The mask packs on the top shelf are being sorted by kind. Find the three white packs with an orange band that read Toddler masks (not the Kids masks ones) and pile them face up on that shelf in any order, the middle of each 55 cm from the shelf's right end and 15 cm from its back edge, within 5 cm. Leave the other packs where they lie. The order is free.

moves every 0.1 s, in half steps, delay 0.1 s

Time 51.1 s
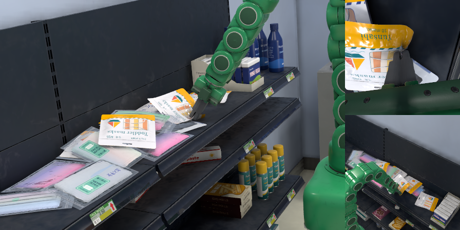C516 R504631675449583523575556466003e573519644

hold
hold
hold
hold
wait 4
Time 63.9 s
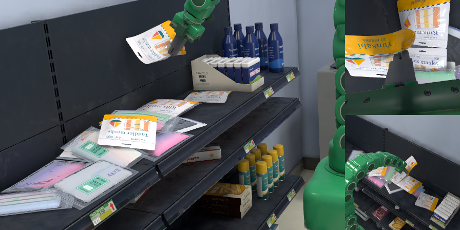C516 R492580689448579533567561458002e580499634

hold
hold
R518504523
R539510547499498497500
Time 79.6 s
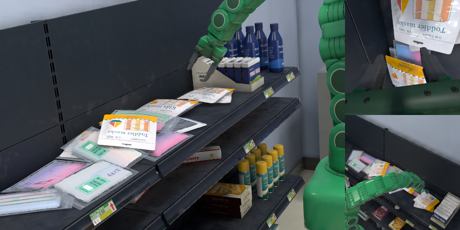C516 R511607725450583524576556465063e593517675

R457482397497484501500
R457492397498482499500
R457498397498482499500
R457498397498484499500
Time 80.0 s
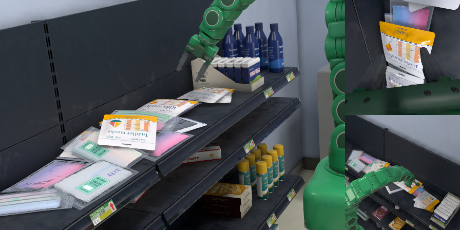C516 R502603703448583518579555475063e589512664

R457498397497484501500
R457498395497484501500
R457500395498484499500
R455500396500482500500
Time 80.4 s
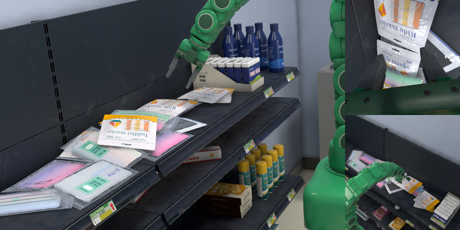C516 R493602680446583512582555483063e584510653

R455498396497482501500
R455498394497484501500e465494454
R457498397497484501500
R457498397498484499500
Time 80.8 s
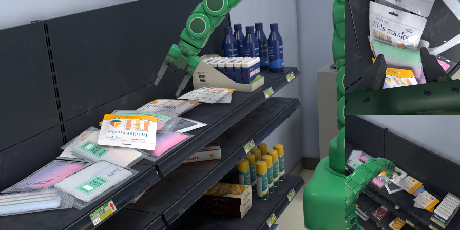C516 R484602657446584505583555493063e576508643

R458498399500484500500
R463498410499486502500
R468498424497488501500
R478500446498490499500
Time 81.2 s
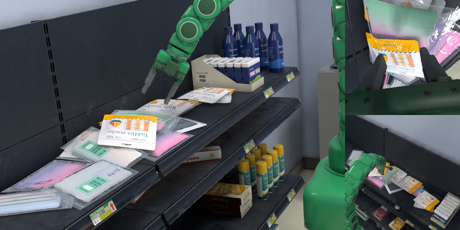C516 R475602635446584499584554503063e568507632

R487500464
R493500483
R497500495
hold
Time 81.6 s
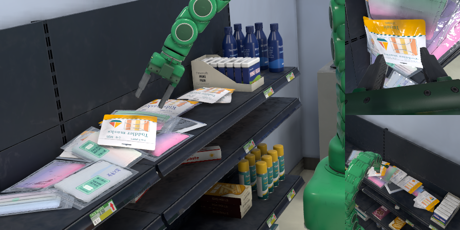C516 R472602627446584497584554506063e565507629

hold
R501520484504506501514
R503542467509512503500
R502552463514516503500
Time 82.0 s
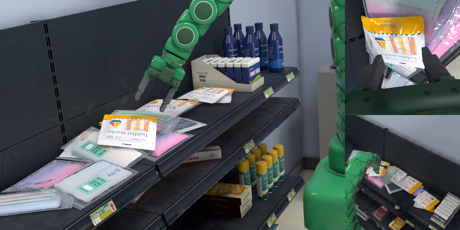C516 R472605624445584500584555504075e564507626

R501556466512516502500
R490550480508510503500
R481544494504504501500
R478538501
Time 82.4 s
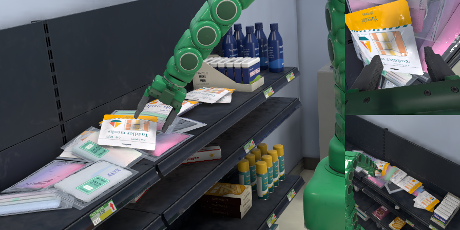C516 R471617619445582512583556501077e556512604

R480532504
R477522505
R478514503500500500497
R487508502
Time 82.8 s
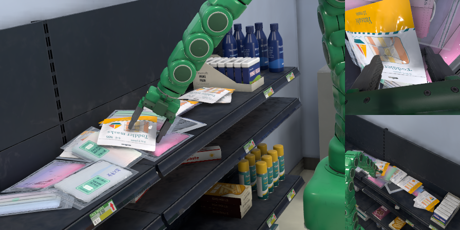C516 R466624619445583512583556501076e548517604

R496502501500500500497
R506502500
R513506500499500502497
R515510501
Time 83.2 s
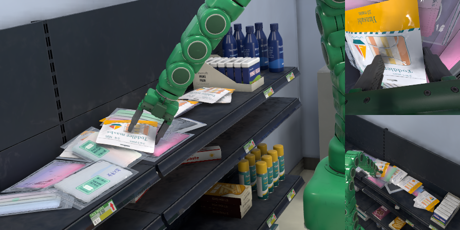C516 R466625620445583512583555501068e546518604

R519512500500500500497
R521514501
R521514501501500498497
R513510500
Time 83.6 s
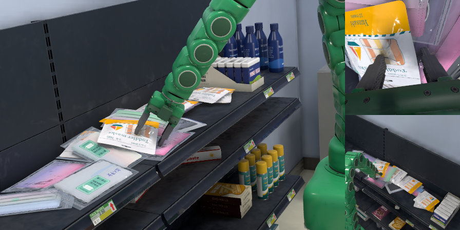C516 R470628620444582512583556501061e548519604

R504504499500500500497
hold
R500502500501500498497
hold
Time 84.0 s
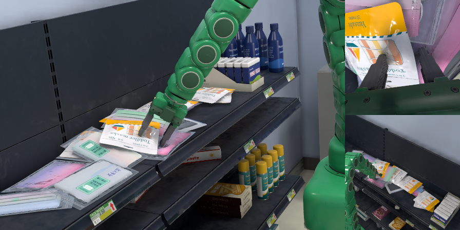C516 R471628620444582512583556501054e549519603

R498502499500500500497
hold
R500502500500500500497
hold
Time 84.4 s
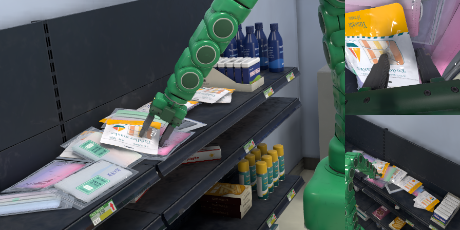C516 R471628620445582512583556501048e549519603

R498500499500500500497
hold
R500500500500500500497
hold
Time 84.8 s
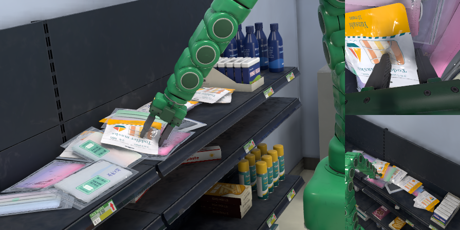C516 R471628620445582512583556501042e549519603

R500500500500500500497
hold
R498500499500500500497
hold
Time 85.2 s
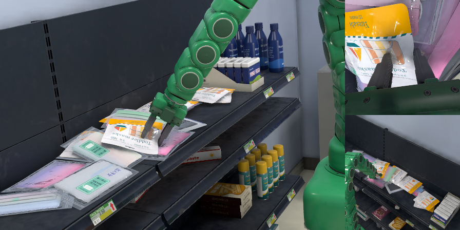C516 R471628620445583512583555501037e549519603

R499500502499500502497
hold
R500500500500500500497
hold
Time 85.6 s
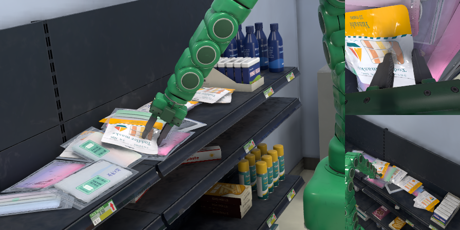C516 R471629620444582512583556501032e549519603

R500500500500500500497
hold
R500500500500500500497
hold
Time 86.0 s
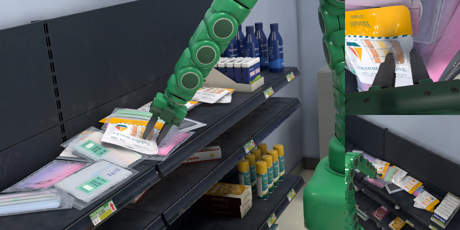C516 R471629620445582512583556501027e549519603

R500500500500500500497
hold
R500498500500500500497
hold
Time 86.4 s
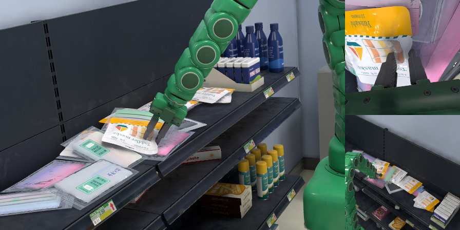C516 R471629620444582512583556501022e549519603

R500500500500502500497
hold
R500500500500500500497
hold
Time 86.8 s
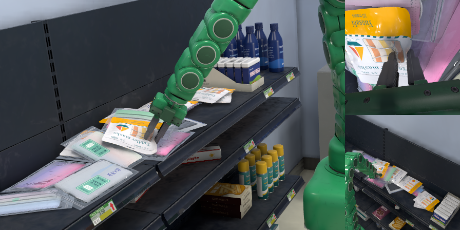C516 R471628620444582513583556501018e549519603

R499500502500500500497
hold
R500500500500500500497
hold
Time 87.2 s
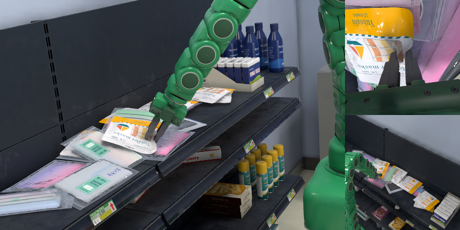C516 R471628620444582512583556501013e549519603

R500500500498500499497
hold
R500502500500500500497
hold
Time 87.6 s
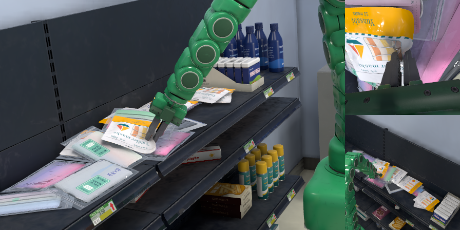C516 R471628620444582512583556501007e549519604

R500500500500500500497
hold
hold
hold
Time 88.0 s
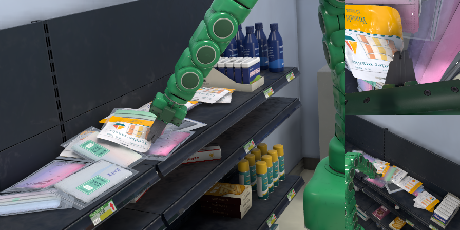C516 R471628620444582512583556501002e549519604

hold
hold
hold
hold
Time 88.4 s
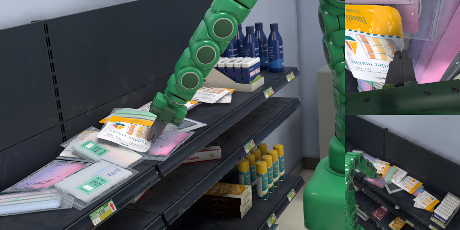C516 R471628620444582512583556501002e549519604

hold
hold
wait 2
R494496500502500507514
R489492501502498513530
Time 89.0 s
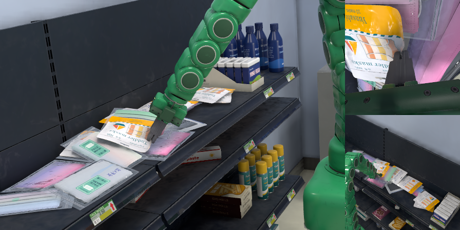C516 R471628620444582512582557501002e549519604

R487488500499498515500
R487488500501500511527
R487488500501500503500
R487490500500500494516
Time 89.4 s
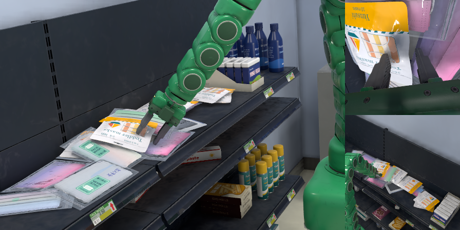C516 R468626620437577512577564502048e550520602

R485492501499502485500
R485498501499502478500
R487506500498502474500
R489508501498504474500
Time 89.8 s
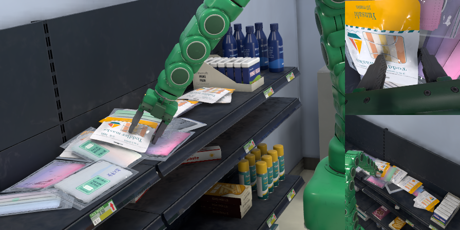C516 R465625620447584512585553501062e546518604

R496508501499502483500
R498502499499500496500
hold
hold
